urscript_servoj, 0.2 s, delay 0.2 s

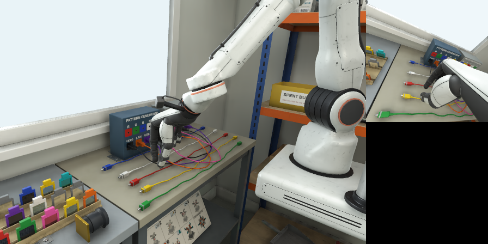R joints -47 8 134 -77 41 117, 463 277 90, 7 13 -99, 93 -38 1, 4, tips 21 48 177, 23 85 178, 9 62 105, -14 57 94, -30 55 84. Torso joints 486. Base. Camera 6 783 427, 56 -77 -30, -79 -60 6
servoj([-0.8212, 0.1386, 2.3351, -1.3502, 0.7130, 2.0456])
rq_move(248)
set_thumb([0.021, 0.048, 0.177])
set_index([0.023, 0.085, 0.178])
set_middle([0.009, 0.062, 0.105])
set_ring([-0.014, 0.057, 0.094])
set_little([-0.030, 0.055, 0.084])
set_torso([0.486])
set_base([0.000, 0.000, 0.0000])

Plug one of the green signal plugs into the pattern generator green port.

servoj([-0.8909, 0.1436, 2.3787, -1.4825, 0.5454, 2.1046])
set_thumb([0.021, 0.049, 0.177])
set_index([0.022, 0.085, 0.178])
set_little([-0.030, 0.056, 0.084])
